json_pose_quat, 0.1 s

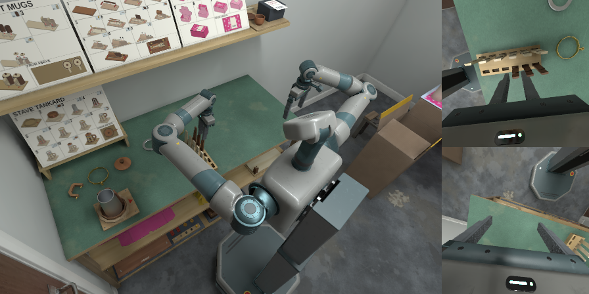R 336 -449 296, 0 0 -100, 0 100 0, 128. L 616 -40 161, 2 9 -100, 98 -20 0, 33. Base. Camera -87 575 1226, 42 -46 -78, -69 -72 6
{"right": {"position": [0.336, -0.449, 0.296], "rotation": [0.001, 0.000, -1.000, -0.001], "gripper": 0.128}, "left": {"position": [0.616, -0.040, 0.161], "rotation": [0.029, -0.773, -0.633, -0.039], "gripper": 0.033}, "base": [0.000, 0.000, 0.000]}

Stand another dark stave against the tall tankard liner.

{"left": {"position": [0.617, -0.038, 0.139], "rotation": [0.030, -0.771, -0.634, -0.039]}}
